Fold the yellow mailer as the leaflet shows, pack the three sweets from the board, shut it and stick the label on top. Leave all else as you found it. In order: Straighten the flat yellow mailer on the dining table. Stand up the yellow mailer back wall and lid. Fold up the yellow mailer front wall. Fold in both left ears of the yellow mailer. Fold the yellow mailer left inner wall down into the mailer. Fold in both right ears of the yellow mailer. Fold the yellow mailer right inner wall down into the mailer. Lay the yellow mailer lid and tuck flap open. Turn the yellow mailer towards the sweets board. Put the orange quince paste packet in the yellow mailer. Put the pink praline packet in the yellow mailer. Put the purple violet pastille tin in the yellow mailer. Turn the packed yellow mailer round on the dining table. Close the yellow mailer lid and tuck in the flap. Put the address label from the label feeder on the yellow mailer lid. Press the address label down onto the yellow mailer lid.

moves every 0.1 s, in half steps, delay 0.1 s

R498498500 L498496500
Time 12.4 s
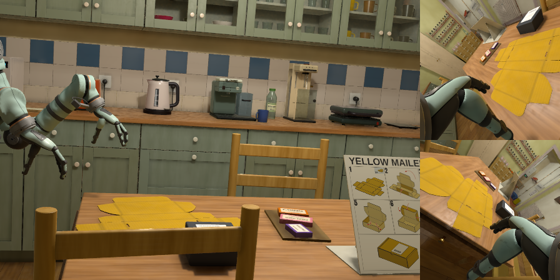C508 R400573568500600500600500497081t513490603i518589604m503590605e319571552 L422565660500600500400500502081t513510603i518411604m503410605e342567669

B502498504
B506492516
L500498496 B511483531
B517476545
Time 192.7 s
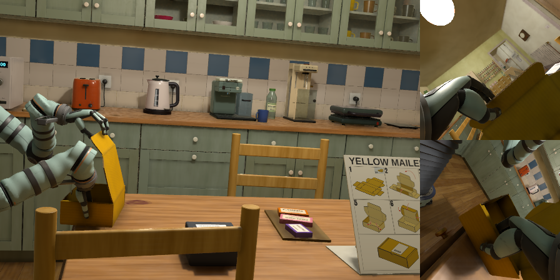C508 R424605590519598504480500598003t515533604i518549605m504548604e364585531 L422555625567574491426567497016t513474604i517446605m503445605e355582685

Lt500497500i500502500
Lt501489497i500507498m500504499
Lt500499500i500501500m500501500
Lt500493498i500505499m500503499
Lt501487495i500509497m500506498
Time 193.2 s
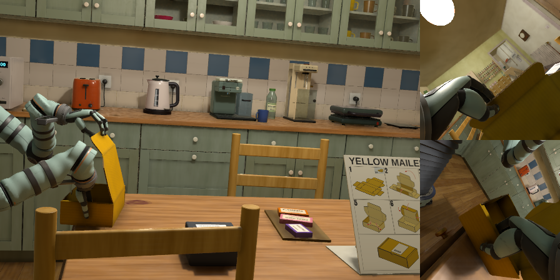C508 R424605590519598504480500598003t515533604i518549605m504548604e364585531 L422555625567574490426567497006t514468603i518451604m504448604e355582685

Lt503477489i499516493m500509497
Lt502483492i499512495m500506498
Li499513495m500504499
R498504500 Lt503482491i500516493m501506498
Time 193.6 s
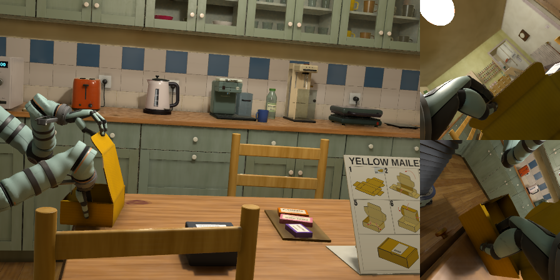C508 R424605590519598504480500598003t515533604i518549605m504548604e364585531 L422555625567574490426567497000t513463601i517453604m503452603e355582685

R498506500 Lt503481490i500516492
R498510500 L498498500t503479489i500518491m500507497
R498512500 Lt503478488m500507497
hold
L502498500500500498500
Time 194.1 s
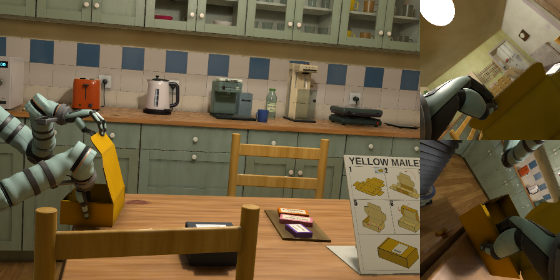C508 R424605590519598504480499598003t515533603i518549605m504547604e364586531 L422554625567574490426567497000t513464602i516454604m503453603e355581685

L508500500500500484500
L516504500501500470500e493494536
L520510501501500466500e491494538
R500512500 L522514503501500466500e489498532
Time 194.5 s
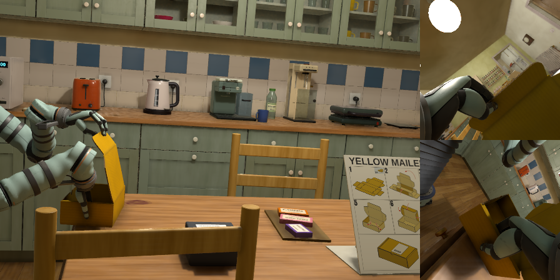C508 R424605590519598504480499598003t515533603i518549605m504547604e364586531 L424554625575565491434575497000t513463602i516454604m504453604e354581689

L526518501501500466500e489500524
L528522501501500466500e492502516
L528526501503500468500
L530530501503500470500t503480489i500519490m500509496
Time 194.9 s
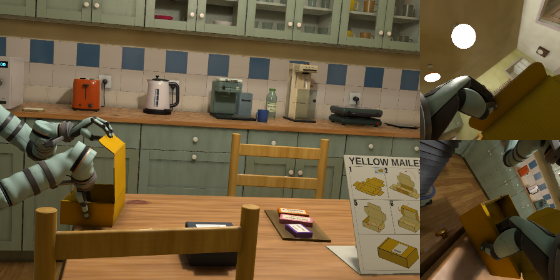C508 R424605590519598504480499598003t515533603i518549605m504547604e364585531 L429557625590543491456590497000t513462601i516453604m504453604e352581695

L530530501501500474500
L528530501501502478500
L526528501501502480500
L522526501500500484500
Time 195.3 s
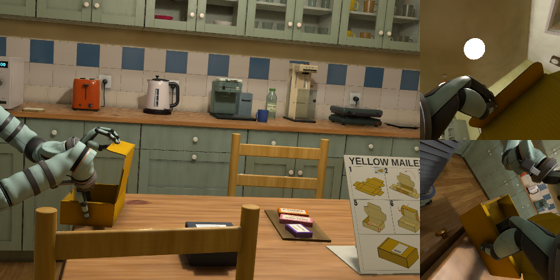C508 R424605590519598504480499598003t515533603i518549605m504547604e364586531 L435562625597523492476597499000t513463602i518453604m503453604e351582694

L514518500500500492500
L508508500500500498500
L504504500500500500500
hold
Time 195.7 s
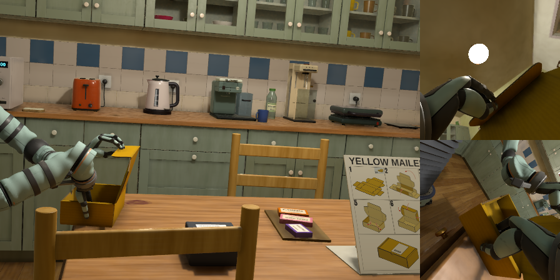C508 R424605590519598504480499598003t515533603i518549605m504547604e364586531 L438565626598515492485599499000t513464602i518454604m503453604e351583692

hold
L494486500500500514500
L484472500499500526500e502492512
Rt502528486m500493497 L482470500499500528500e506490510
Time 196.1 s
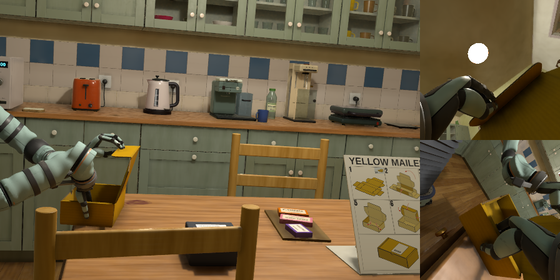C508 R424605590519598505480499598003t515533603i518549605m504547604e364586531 L437564626598519492481598499000t513464602i518454604m503453604e351583693

L484470500499500528500t503478488i499517492m501508496e508490504
L486474500499500530500e508490498
L490476500499500530500e510490494
L490478500497500528500e512490490
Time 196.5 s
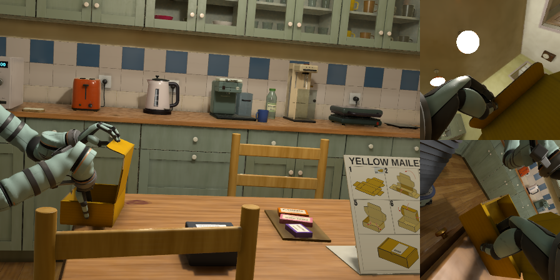C508 R424605590519598504480499598003t515533604i518549605m503547604e364586531 L434559625591540492460592499000t513464602i517454604m504453604e352581694

L490480500497500526500t502481490i500516492m500507496
L494486500500500518500t501487494i500512495m500505498
Lt501492497i500508497m500503499
L502496500500500502500t500497499i500503499m500501500
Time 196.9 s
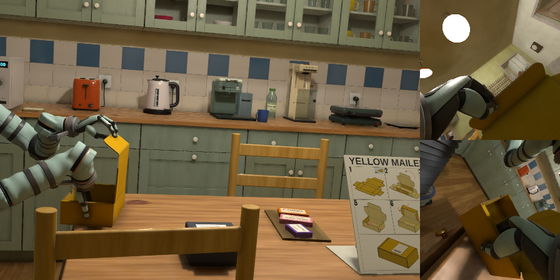C508 R424605590519598504480499598003t515533604i518549605m503547604e364586531 L431555625582556491444583498000t513464602i517454604m503454604e355579692

L502496500500500504500t500500499i500500499m501500500
Lt500500499i500499500m500499500
L498496500500500502500i499500500
L484486502i499500500
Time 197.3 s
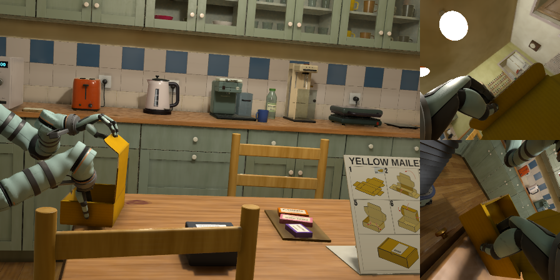C508 R424605590519598504480499598003t515533604i518549605m503547604e364586531 L432555625581558491442581498001t513466602i517453604m504452604e355579692

L470476503t500503500i500497500m500497500
L468474505t500511501i500490500m500491500
L472478509500500502500t500508502i501494501m500495501
L477490527502498506500t500511502i501492501m500492501e494498518
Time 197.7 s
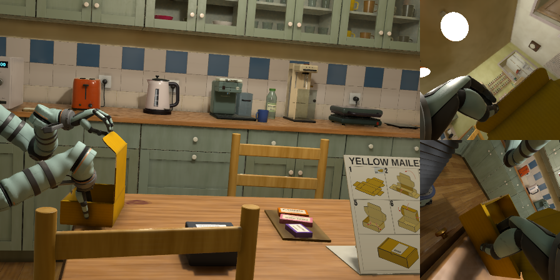C508 R424605590519598504480499598003t515533604i518549605m503547604e364586531 L426551626581558491441581498008t513469602i516449605m504449604e355580691

L483502548504498512500t500505501i501497500m500496500
L486512572507498518500t500507501i501494500m500494500
L487518592509496524500t500502500i501499500m500498500e468492565
L485526598507496524500t500506500i500494500m500494500e462488573
